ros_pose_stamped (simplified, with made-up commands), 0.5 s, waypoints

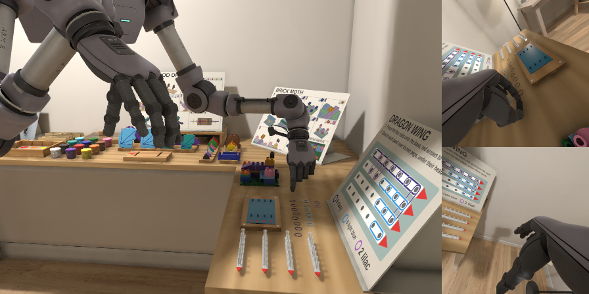R 451 -330 308, 0 0 -100, 100 0 0, 96, tips 15 -12 123, 26 105 124, 5 106 125, -16 106 122, -40 102 103. L 497 287 33, 1 1 -100, -42 91 0, 7, tips 15 -32 124, 22 -63 126, 5 -45 63, -12 -42 56, -28 -39 51. Base. Camera 797 -720 414, -46 85 -25, 88 48 -1
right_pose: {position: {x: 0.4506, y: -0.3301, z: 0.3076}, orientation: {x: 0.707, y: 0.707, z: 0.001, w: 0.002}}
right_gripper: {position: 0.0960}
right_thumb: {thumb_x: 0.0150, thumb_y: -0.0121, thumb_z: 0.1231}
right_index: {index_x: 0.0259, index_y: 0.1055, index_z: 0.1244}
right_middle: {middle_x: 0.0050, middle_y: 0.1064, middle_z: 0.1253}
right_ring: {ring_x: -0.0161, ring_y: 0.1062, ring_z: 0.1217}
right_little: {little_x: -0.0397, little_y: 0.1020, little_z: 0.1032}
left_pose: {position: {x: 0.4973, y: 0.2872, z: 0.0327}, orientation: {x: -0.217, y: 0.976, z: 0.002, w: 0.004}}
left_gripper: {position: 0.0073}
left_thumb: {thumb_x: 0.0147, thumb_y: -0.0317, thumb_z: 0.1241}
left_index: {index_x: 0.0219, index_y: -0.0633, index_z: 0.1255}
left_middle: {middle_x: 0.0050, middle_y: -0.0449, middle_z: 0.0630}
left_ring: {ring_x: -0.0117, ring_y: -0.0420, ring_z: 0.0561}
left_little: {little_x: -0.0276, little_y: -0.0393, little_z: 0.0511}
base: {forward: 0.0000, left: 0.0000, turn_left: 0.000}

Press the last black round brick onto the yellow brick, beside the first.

right_pose: {position: {x: 0.4505, y: -0.3302, z: 0.3075}, orientation: {x: 0.707, y: 0.707, z: 0.001, w: 0.002}}
right_thumb: {thumb_x: 0.0150, thumb_y: -0.0120, thumb_z: 0.1231}
right_index: {index_x: 0.0259, index_y: 0.1054, index_z: 0.1244}
right_middle: {middle_x: 0.0050, middle_y: 0.1063, middle_z: 0.1253}
right_ring: {ring_x: -0.0161, ring_y: 0.1062, ring_z: 0.1218}
left_pose: {position: {x: 0.5019, y: 0.3728, z: 0.0256}, orientation: {x: -0.186, y: 0.983, z: 0.001, w: 0.003}}
left_gripper: {position: 0.0000}
left_thumb: {thumb_x: 0.0169, thumb_y: -0.0409, thumb_z: 0.1221}
left_index: {index_x: 0.0210, index_y: -0.0536, index_z: 0.1226}
left_middle: {middle_x: 0.0050, middle_y: -0.0444, middle_z: 0.0635}
left_ring: {ring_x: -0.0115, ring_y: -0.0413, ring_z: 0.0564}
left_little: {little_x: -0.0273, little_y: -0.0391, little_z: 0.0517}
base: {forward: -0.0001, left: 0.0000, turn_left: 0.000}
